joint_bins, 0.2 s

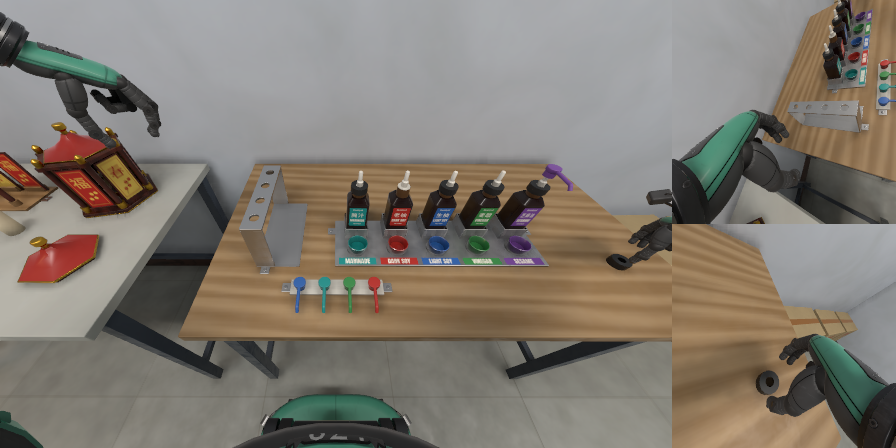R joints 92 74 -117 44 99 -34 21, 462 -760 62, -1 0 -100, 69 -73 -1, 60, tips 15 9 125, 24 84 125, 6 84 125, -10 40 66, -22 39 60. L joints 123 72 -101 83 118 -76 -35, 520 369 334, 0 0 -100, -68 73 0, 52, tips 15 -13 124, 24 -80 125, 6 -80 125, -10 -40 66, -22 -39 60. Torso joints 266. Base. Head 0 41. Camera 127 0 520, 68 0 -73, 0 -100 0

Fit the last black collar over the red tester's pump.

123 127 129 126 133 131 123 161 128 128 128 128 128 128 128 128 128 128 128 128 128 128 128 128 128 128 128 128 128 128 139 128 128 128 128 128 128 128 128 128 128 128 128 128 128 128 128 128 128 128 128 128
